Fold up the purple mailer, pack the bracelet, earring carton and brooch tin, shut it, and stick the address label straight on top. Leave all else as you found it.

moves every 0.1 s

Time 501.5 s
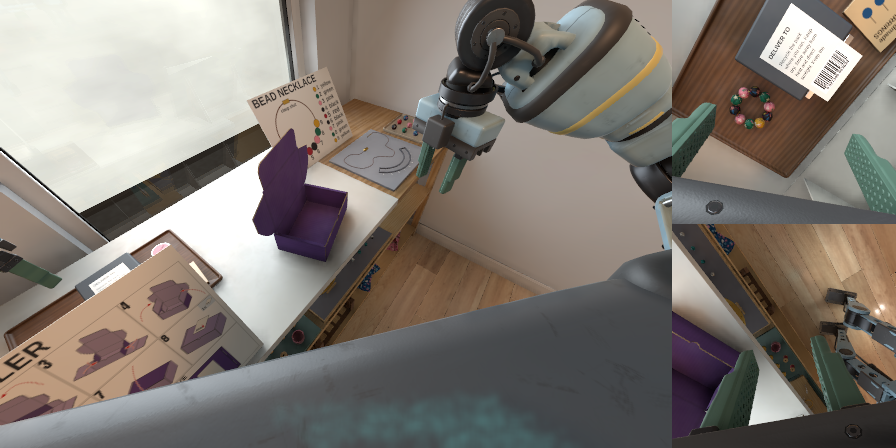C549 R546568336500600500554500416043e612542310 L364597304501600509597501475104e359534223 E487549

L469547473503492499500
L471546476503492499500
L478546481502494499500
L486545487502496500500
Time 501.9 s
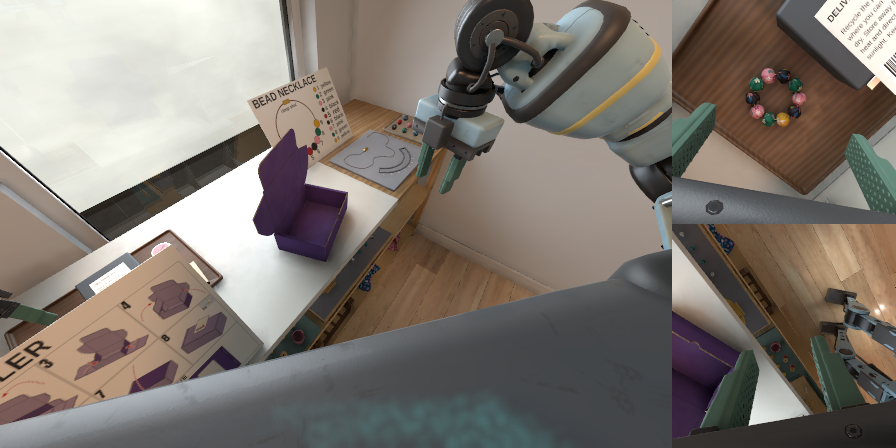C549 R546568336500600500554500416043e613542310 L352618294502599512599500486104e359542214 E487549

L493545494501498500500
L497541498e500510511
L500525500
hold
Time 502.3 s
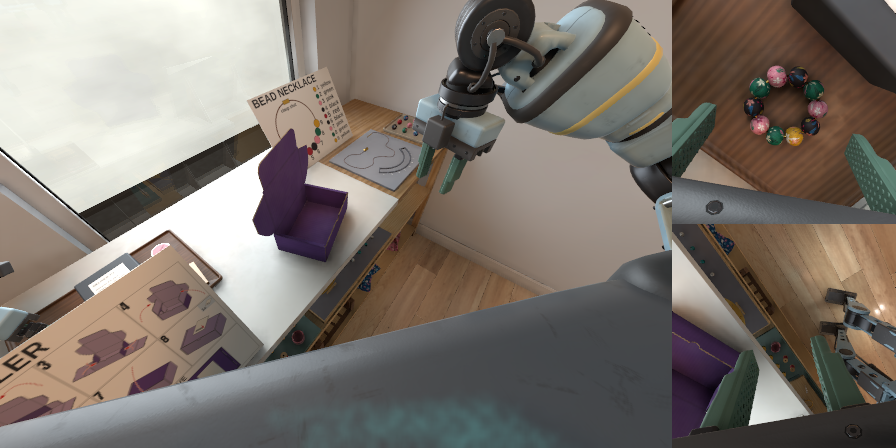C549 R546568336501600500554500416043e613542310 L350633292502599513599500488104e359545216 E487549

hold
hold
L502513503
L503525506
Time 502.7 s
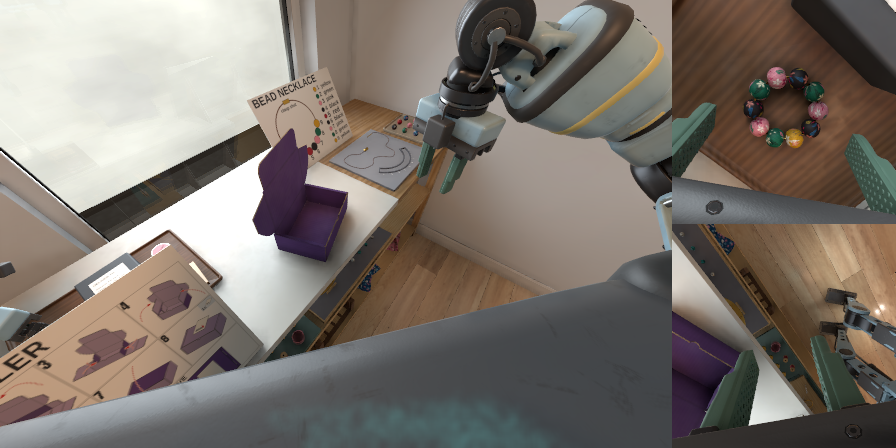C549 R546568336500600500554500416043e612542310 L350635293502599514599500488104e359546218 E487549

L503529504500500500500
L501524501
L500514499
L500504500
